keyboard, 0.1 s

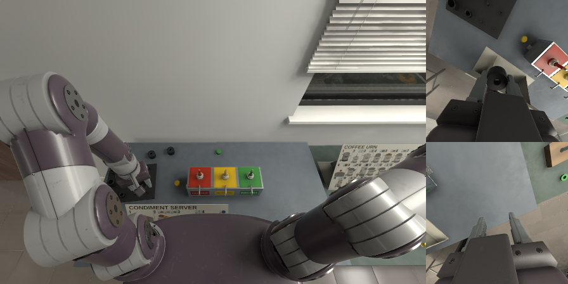R 438 750 164, 1 100 1, 96 0 -28, 52. L -267 662 263, -1 100 -1, 91 1 41, 42. Base. Head 0 55. Camera 1734, 0 82 57, 100 0 0

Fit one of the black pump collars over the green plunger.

L> d22 f3 w10 q2 x5
